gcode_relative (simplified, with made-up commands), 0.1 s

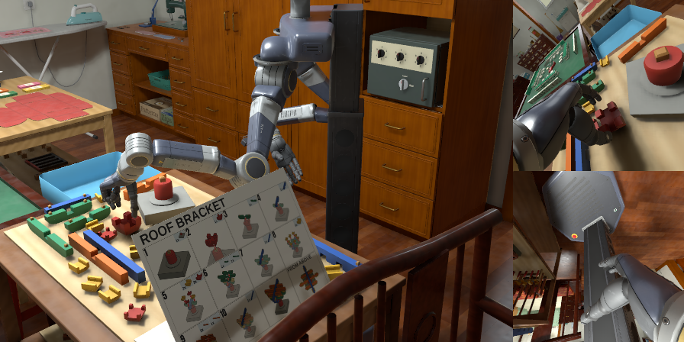R 85 -82 763, -42 90 -13, -31 -27 -91, 96, tips 15 -12 123, 21 106 124, 4 106 125, -13 107 122, -28 104 102. L 469 488 879, 2 -1 -100, -85 53 -2, 67, tips 15 -6 124, 24 -87 125, 6 -87 125, -10 -40 67, -21 -39 59. Base. Camera -141 1844 1606, 16 -90 -40, -99 -16 -3

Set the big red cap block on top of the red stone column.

T2 G91 G1 X0.0 Y-0.1 Z-4.5 A0.0 B0.0 C0.0 S67.0
